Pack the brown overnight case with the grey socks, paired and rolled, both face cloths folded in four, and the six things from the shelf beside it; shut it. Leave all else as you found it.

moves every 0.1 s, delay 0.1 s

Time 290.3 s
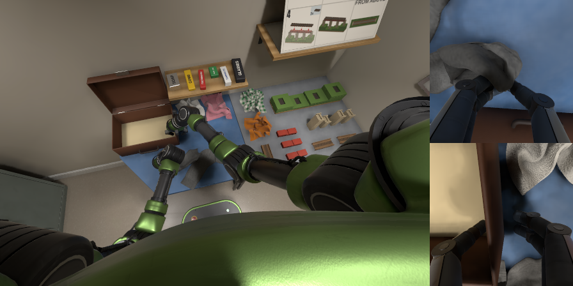C566 R448724366487598516596509525036t500473646i512525646m488526647e524647296 L438731322495598520403500476000t500508646i512499646m488499645e445659231

R500482498502500501500i500501500 Lt500500498i500493500m500493501
R499480498 Lt500507499i500487501m500487501
R500481498502500501500t500499500 Lt500507500m500488502
R500481498502500500500 Lt500510500i500487501m500486501
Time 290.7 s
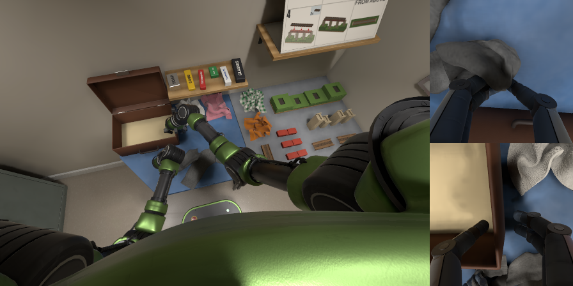C566 R448719366486597518596509525037t500473646i512526646m488526647e526649294 L438731322495598520403500476003t500511645i512491646m488491646e445659231

R500482497502500500500 L500499500i500492500m500492500
R500483497502500500500 Lt500506500i500494500m500494500
R500484497i500501500m500501500 L500499499t500506500i500494500m500494500
R501485497502500501500
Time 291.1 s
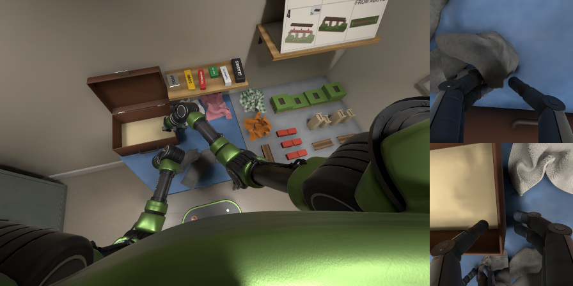C566 R448713365486597520596508526038t500472646i512526646m488526647e527650292 L438731322495598520403500476021t500520645i512481646m488481646e445659231

R501486497502500501500 Lt500506500i500494500m500494500
R501488497 L500499499
R501490497502500500500t500499500i500501500 L500498499t500506500i500494500m500495500
R501492496502500500500 Lm500496500
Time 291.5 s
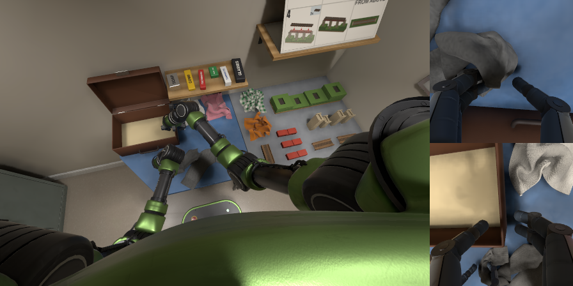C566 R448708364485596522596509526038t500472646i512527646m488527647e528651290 L438731322495598520403500476034t500526645i512475646m488475647e445659231

R501493496502499500500 L500498499t500505500i500494500m500495500
R502494496502498500500 L500498498501499499500i500496500m500496500
R508495496503495498500 L498493497501498497500t500504500i500496500m500495500
R518496495504490495500 L495484494502496493500m500497500
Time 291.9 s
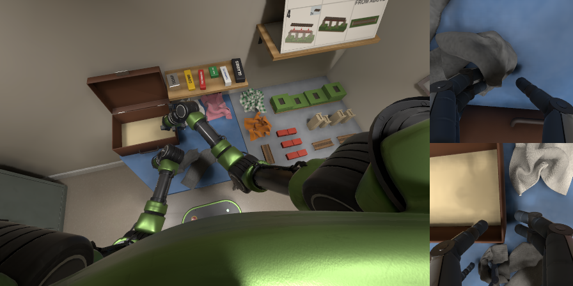C566 R448706363485596524596508527040t500471646i512528646m488527647e529652289 L438730321496598520403501475044t500531645i512470647m488470647e445659231

R531497495505485492500 L492472491503494490500t500504500i500496500m500496500
R543498495505482490500 L489463488504492489500i500497500
R548498494505482490500 L489461487504492489500t500503500i500497500m500497500
R547499493505482489500 L490465487504492490500i500498500
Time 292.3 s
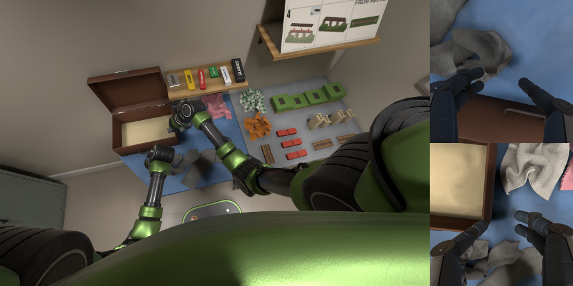C566 R459705362489595528590497544040t500471646i512528646m488527647e533653286 L435721319505597524406512469051t500535645i512466646m488466647e445659226

R542500493506482489500 L493472488504493491500
R536501492506483488500 L495478489503493493500
R531503491506483487500 L496482490502493494500
R528504491506483487500 L497484490502493495500
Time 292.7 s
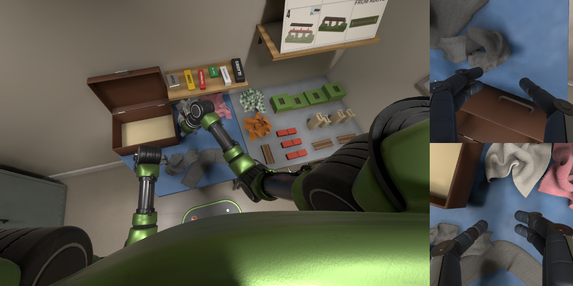C566 R473705360495594533578483561040t500471646i512528646m488527647e538655282 L432711315513595529411523462054t500536645i512465646m488465647e445658220

R526506491505484487500 L498487491502493495500
R523506491505485488500 L498490491502493496500
R519506492505487490500 L499493492502494496500
R515506493504489492500 L500496493502495497500
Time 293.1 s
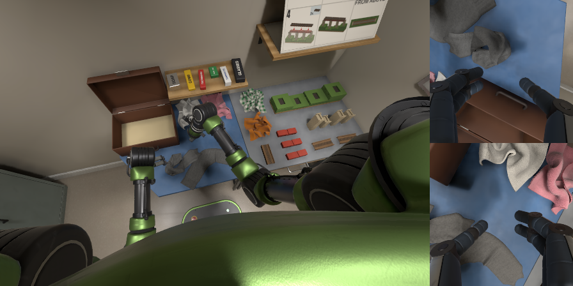C566 R482707358502592539561468572040t500471646i512528646m488527647e540657278 L432707312516593532416529455054t500536645i512465646m488465647e447657217

R509504495503493494500
R505502497501496496500
hold
hold
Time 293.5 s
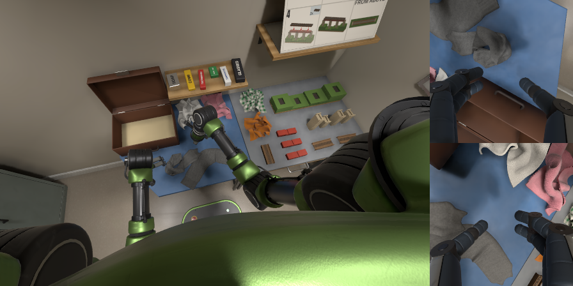C566 R485709356505591542553462576040t500471646i512528646m488527647e541657276 L432707311516593534418532452054t500536645i512465646m488465647e447657215

L501499499
hold
R500499498
R496500493498502501500 L500499499500500499500
R491501487495504502500
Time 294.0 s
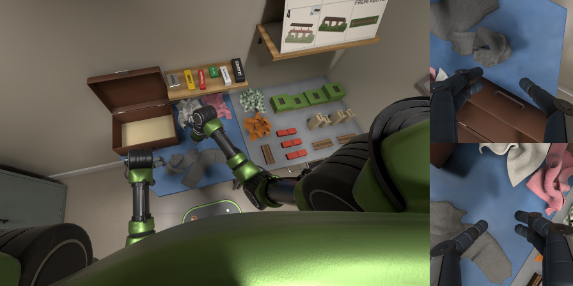C566 R485709356505591542552462576040t500471646i512528646m488527647e541657276 L432706311516593534418532452054t500536645i512465646m488465647e447657215

R485505479491507504500
R482509474488508505500
R480516472486510505500 L501500499
R479521473484511506500
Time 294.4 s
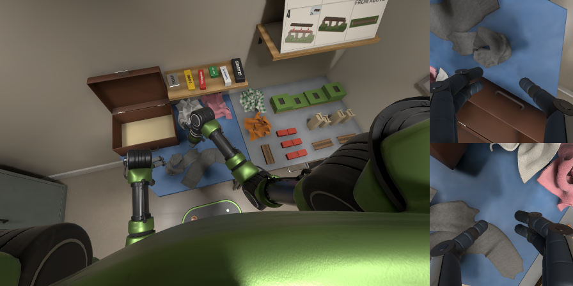C566 R480711350504594533559471576040t500471646i512528646m488527647e541657276 L432706311517593534418533452054t500536645i512465646m488465647e447657215

R480527476483512506500
R482531479484512506500
R485534483487510505500
R489535487490507504500
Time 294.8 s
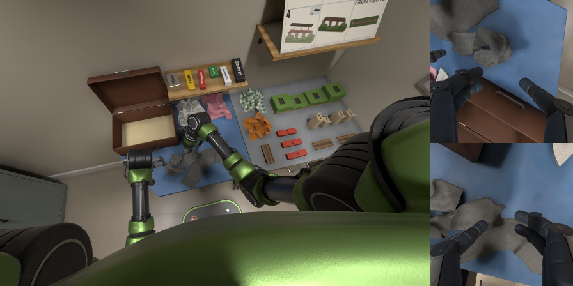C566 R473719342501599515570489571040t500471646i512528646m488527647e538656278 L432707311517593534418533452054t500536645i512465646m488465647e447657215

R492532492494504503500
R495528495
R497518497
R499509498
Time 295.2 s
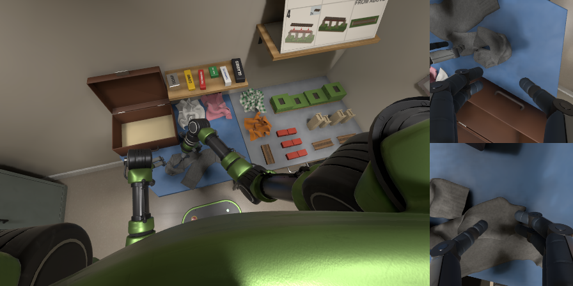C566 R470731338499600505575497567040t500471646i512528646m488527647e536655281 L432707311517593534418533452054t500536645i512465646m488465647e447657215

R500502499
hold
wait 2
R501501499
R500502499
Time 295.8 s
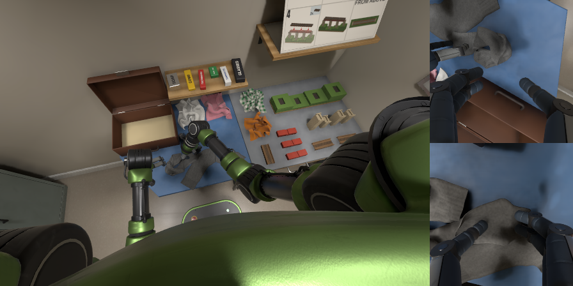C566 R469733338498600505575498567040t500471646i512528646m488527647e536655281 L432707311517593534418533452054t500536645i512465646m488465647e447657215

R500503499
R500502500
R501502500
R501502500
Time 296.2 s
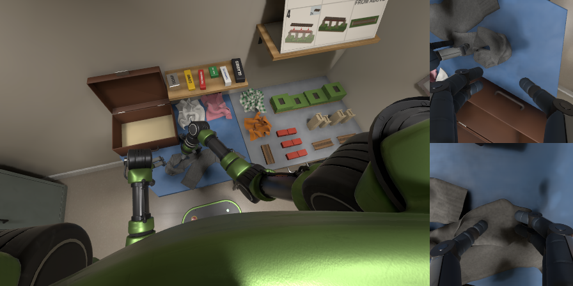C566 R469734338498600505575498567040t500471646i512528646m488527647e536655281 L432707311517593534418533452054t500536645i512465646m488465647e447657215

R501502499
R501502499t500504499i500498500m500498500
Rt500509498i500494499m500494499
Rt500514496i500490498m500490498
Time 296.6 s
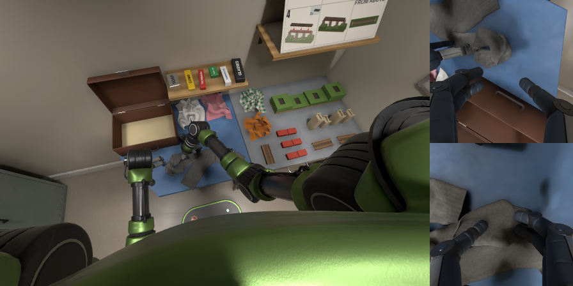C566 R469735338498600505575498567038t500472645i512527646m488527647e536655282 L432707311517593534418533452054t500536645i512465646m488465647e447657215

Rt500513496i500490497m500490497
Rt500513496i500490497m500489497
R500500499t500506499i500495499m500494499
R500501499t500500501i500499501m500498501
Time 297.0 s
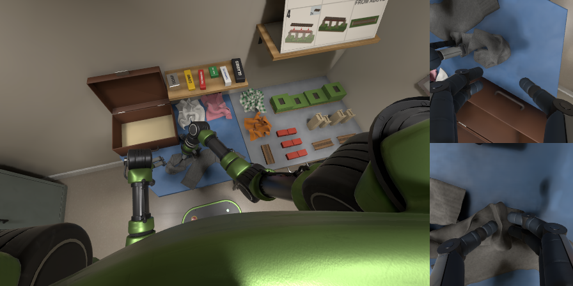C566 R470735338498600505575498567011t500488641i512516643m488515644e536655282 L432707311517593534418533452054t500536645i512465646m488465647e447657215

Rt500496503i500501502m500501502
Ri500502502
R501501499t500497502m500502501
R501502499t500497502m500502501
Ri500501501
hold
R501502499t500495502i500503501m500504502
R501501499t500492502i500504501m500506502
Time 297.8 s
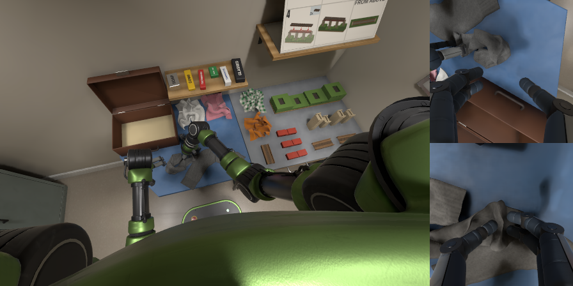C566 R469735338498600505575498567013t500486644i512517646m488515645e535655282 L432707311517593534418533452054t500536645i512465646m488465647e447657216

Rm500507502
Rt500492502i500504501
Rt500493501m500506501
Rt500496501i500500501m500503501
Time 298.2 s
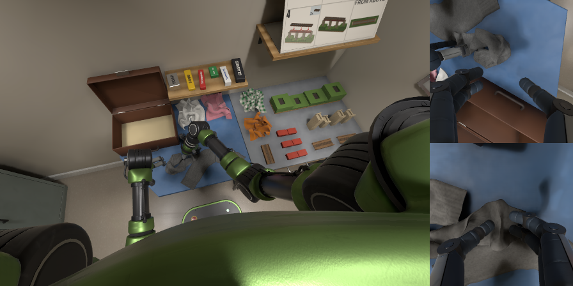C566 R469735338498600505575498567022t500481645i512520647m488519646e535655282 L432707311517593534418533452054t500536645i512465646m488465647e447657216

Rt500498501m500501501
Rt500504499i500496498m500496499
Rt500510497i500492497m500492498
Rt500517494i500487495m500487496
R501501499t500521491i500484494m500484494
Rt500519491i500484494m500484494
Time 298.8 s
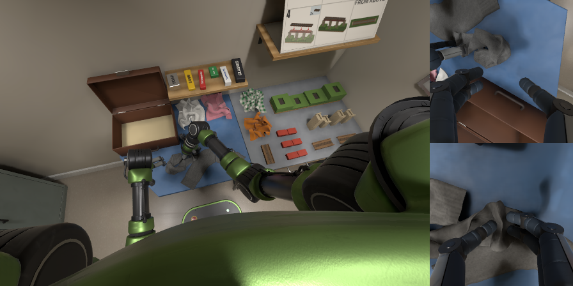C566 R469735338498600505575498567009t500488642i512514644m488513644e535655282 L432707311517593534418533452054t500536645i512465646m488465647e447657216

R501500499t500513494i500488496
R501501499t500510496i500490497m500490497
Rt500508497i500492498m500492498
Rt500506498i500494498m500494498
R500502499t500504499i500496499m500496499
Rt500501501i500498500m500498500
Rt500499502i500500501m500500501
R501501499t500503499i500497499m500496499
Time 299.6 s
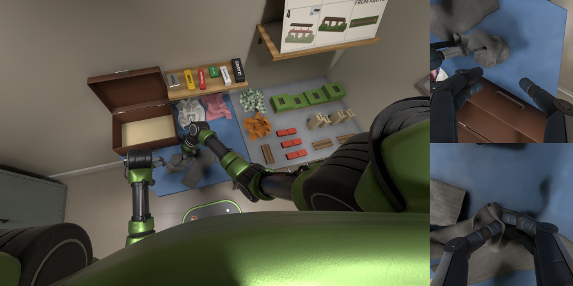C566 R469735338499600505575498567000t500492642i512509645m488509644e535655282 L432707311517593534418533452054t500536645i512465646m488465647e447657215

Rt500506498i500494498m500494499
R501502499t500512494i500489496m500489496
Rt500516492i500486494m500486495
Rt500519489i500484492m500484493
Rt500520489i500483492m500483493
R501501499m500483492
hold
hold
R501502499
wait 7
R500494499
R500488498
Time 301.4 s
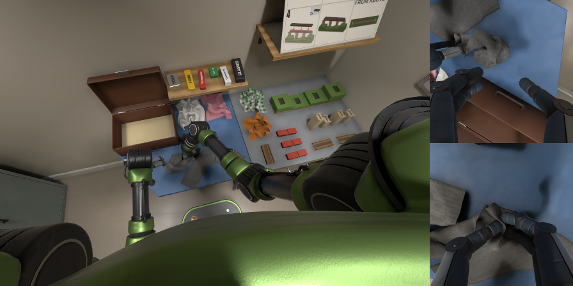C566 R469735338499600505575498567000t500493642i512508645m488508644e535655282 L432707311517593534418533452054t500536645i512465646m488465647e447657216

R499478498
R498469498t500519489
R497462499500502501500i500483492
R496459499499504502500
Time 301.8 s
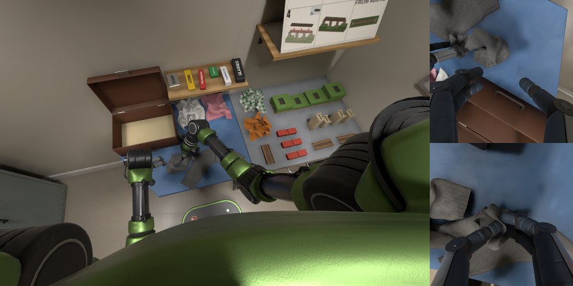C566 R469729337498600505575498567000t500494642i512508645m488508644e537656280 L432706311517593534418533452054t500536645i512465646m488465647e447657215

R495458499498507504500
R494457498497509505500
R493457499497511506500
R492457499498512507500
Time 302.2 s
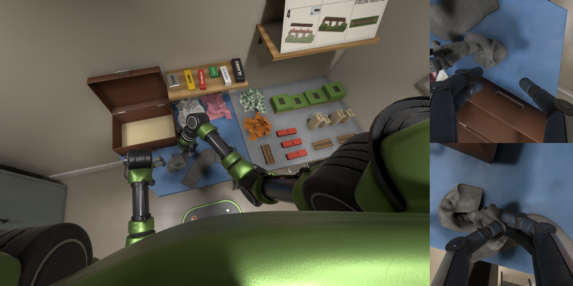C566 R467715337495600504579502561000t500494642i512508645m488507644e538656279 L432707311517593534418533452054t500536645i512465646m488465647e447657215

R491457499498513507500
R491458499497513507500
R492458499497512507500
R493458500497512507500
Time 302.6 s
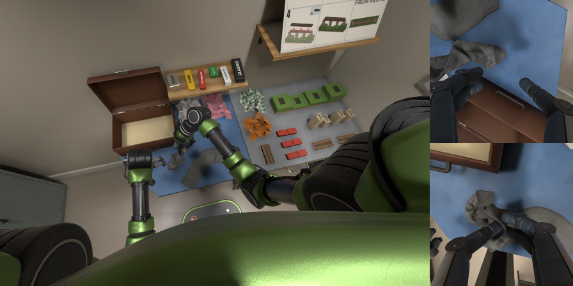C566 R464701337487599502587510549000t500494642i512508645m488507644e539657277 L432706311517593534418533452054t500536645i512465646m488465647e447657215

R495458500498512507500
R497458501498512507500
R500459502498510506500
R502459502499507505500
